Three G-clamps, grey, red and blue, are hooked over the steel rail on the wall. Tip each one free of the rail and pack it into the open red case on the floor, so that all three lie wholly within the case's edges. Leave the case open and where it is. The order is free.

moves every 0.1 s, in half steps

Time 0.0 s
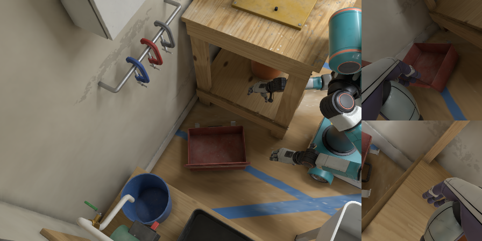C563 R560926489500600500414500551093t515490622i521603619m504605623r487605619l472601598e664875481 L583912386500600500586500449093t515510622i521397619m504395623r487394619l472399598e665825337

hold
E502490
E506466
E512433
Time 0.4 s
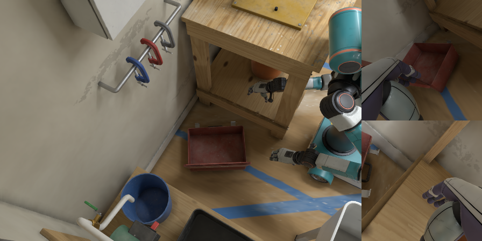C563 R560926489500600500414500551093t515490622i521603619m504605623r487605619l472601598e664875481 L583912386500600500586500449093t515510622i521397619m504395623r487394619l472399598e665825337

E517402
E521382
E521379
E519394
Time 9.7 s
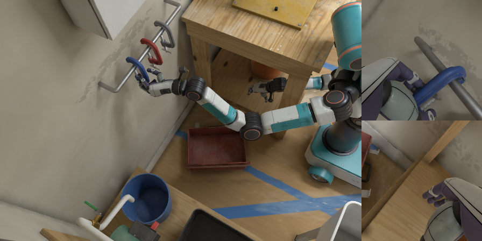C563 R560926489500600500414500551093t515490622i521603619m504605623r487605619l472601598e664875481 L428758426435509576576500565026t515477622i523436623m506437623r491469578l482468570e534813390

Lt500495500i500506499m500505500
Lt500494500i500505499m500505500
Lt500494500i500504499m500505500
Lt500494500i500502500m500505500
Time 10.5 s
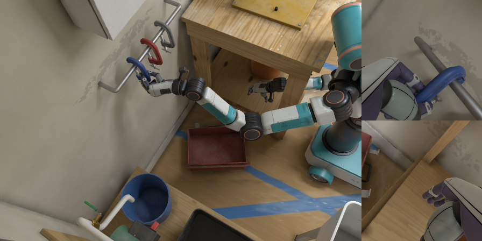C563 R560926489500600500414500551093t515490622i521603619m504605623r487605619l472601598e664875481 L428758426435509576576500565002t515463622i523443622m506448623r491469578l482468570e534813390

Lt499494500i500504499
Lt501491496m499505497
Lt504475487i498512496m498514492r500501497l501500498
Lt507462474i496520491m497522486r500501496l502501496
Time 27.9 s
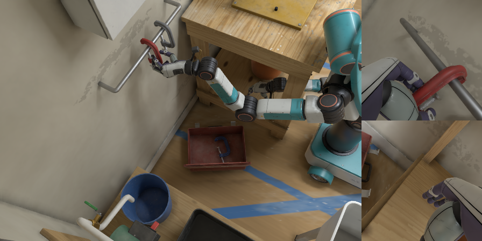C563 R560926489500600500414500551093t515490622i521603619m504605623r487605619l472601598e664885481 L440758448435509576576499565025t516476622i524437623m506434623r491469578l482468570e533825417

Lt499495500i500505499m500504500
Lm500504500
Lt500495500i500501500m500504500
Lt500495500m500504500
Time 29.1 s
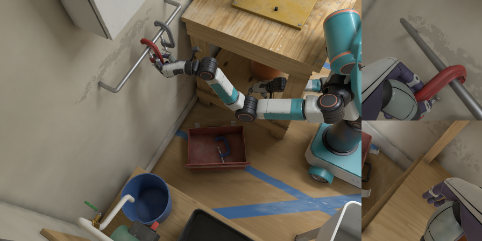C563 R560926489500600500414500551093t515490622i521603619m504605623r487605619l472601598e664885481 L440758448435509576576499565000t515460622i524444621m506449623r491469578l482468570e533825417

Lt502485493i498507498m500506496r500500498l501500499
L502494500t504470482i496516494m499515491r500501496l501500497
L506482498498500498500t507460471i494524489m498521486r500501496l502501496
L510472496i495521490m498519487r500501496l502501496
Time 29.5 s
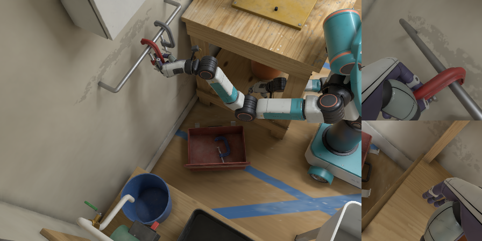C563 R560926489500600500414500551093t515490622i521603619m504605623r487605619l472601598e664885481 L441757448435511575576499565000t516455619i523448620m505456619r492470574l483469566e532824417

L514462493498500498500i495521490m499515490r500501496l501501496
L516460489498500496500r500501496l501501496e490468492
L520460489498500494500t507463473i494521489r500501496l501500496
L526462487496500492500m499513491r500501496l501500497
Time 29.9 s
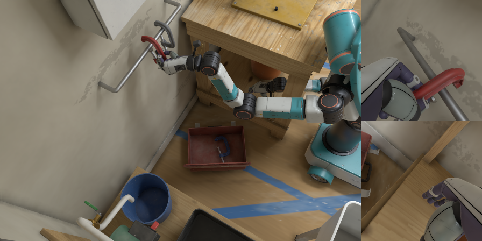C563 R560926489500600500414500551093t515490622i521603619m504605623r487605619l472601598e664885481 L444749446436515575576497565000t516454619i524448621m505457619r492471569l483470561e530817417

L531464485494502490500i494522489r500501496l501500497
L533466479492500488500t506463473r500500496
L535464479492500488500m499512492r500500496l500499498
L535464483494500488500i494523488
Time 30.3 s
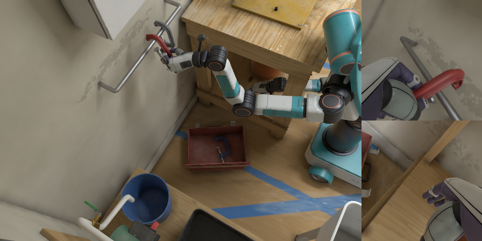C563 R560926489500600500414500551093t515490622i521603619m504605623r487605619l472601598e664885481 L451743442438524574575494565000t516454619i524447621m505457619r492471564l483469557e529809416

L527470485496500490500
L518480489
L510490496
hold
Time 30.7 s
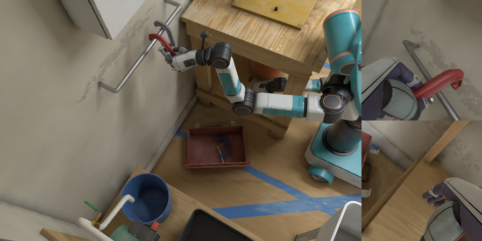C563 R560926489500600500414500551093t515490622i521603619m504605623r487605619l472601598e664885481 L455740440438528574575493566000t516453619i523447621m505457619r492471564l483469556e528804416

L502496500500500500500
hold
L506496496
L518498491
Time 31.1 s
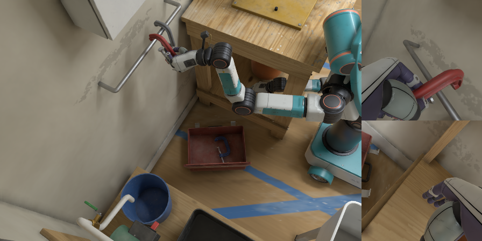C563 R560926489500600500414500551093t515490622i521603619m504605623r487605619l472601598e664885481 L455740440439528574575492566000t516453619i523447621m505457619r492471564l483469556e528804416

L533504483m499511493
L551512472498502500500
L553532472494504498500
L541564482488506496500e505560472
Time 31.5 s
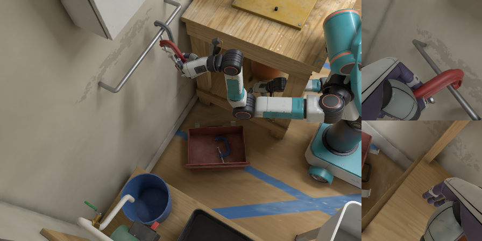C563 R560926489500600500414500551093t515490622i521603619m504605623r487605619l472601598e664885481 L465746435440530574576494564000t516453619i523447621m505457619r492471564l483469556e528810413

L526592495484510495500
L520602499482512495500
L518602503482512495500
L518602503482512495500
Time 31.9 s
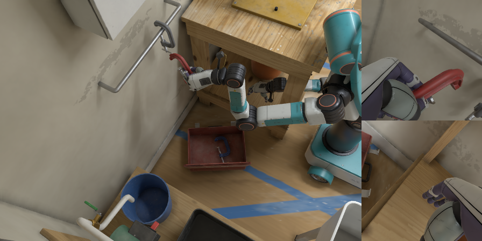C563 R560926489500600500414500551093t515490622i521603619m504605623r487605619l472601598e664885481 L470770435447543574581499558000t516453619i523447621m505457619r492471564l483469556e532828407

L518602503482512495500t506464473
L516602501482512495500
L516602503480512495500e539570463
L518600503480512495500
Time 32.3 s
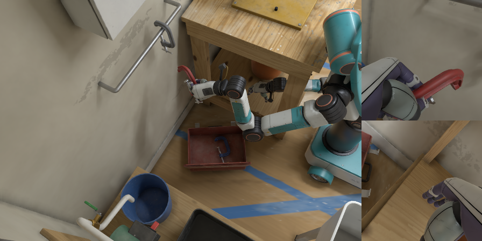C563 R560926489500600500414500551093t515490622i521603619m504605623r487605619l472601598e664885481 L474794436456555571586504550000t516453619i523447621m505457619r492471564l483469556e540845401

L518600503482512495500
L516602503482510495500
L516602501482510495500
L518600501482512497500
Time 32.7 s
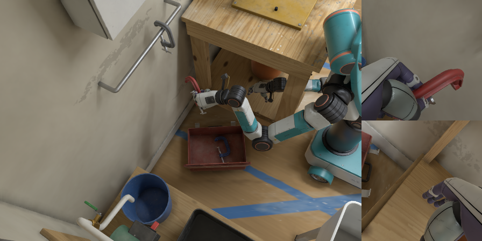C563 R560926489500600500414500551093t515490622i521603619m504605623r487605619l472601598e664885481 L477818436464566566590507542000t516453619i523447621m505457619r492471564l483469556e551858394

L518600503482512497500
L516600505482512495500i494523488
L516600503482510495500e551534464
L518600503482510495500t505464473
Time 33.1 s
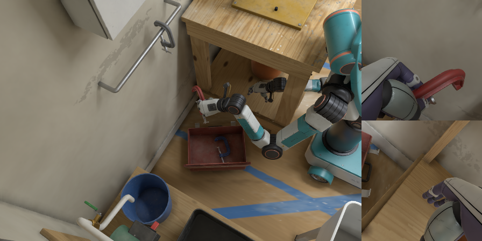C563 R560926489500600500414500551093t515490622i521603619m504605623r487605619l472601598e664885481 L481842437472576558594509533000t516453619i524447621m505457619r492471564l483469556e563868386

L518600503482512495500
L516602503482512495500
L516602503482510497500
L518600503484510497500
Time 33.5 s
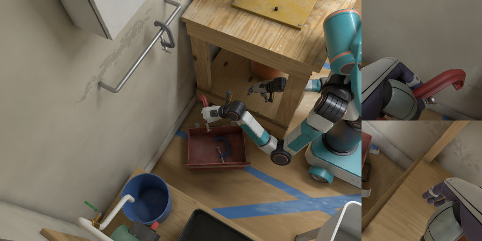C563 R560926489500600500414500551093t515490622i521603619m504605623r487605619l472601598e664885481 L485866438480585549597510523000t516453619i524447620m505457619r492471564l483469556e574874381

L518600503484510495500
L516602503484510495500
L516602501484510497500
L518602501486508497500e531508485
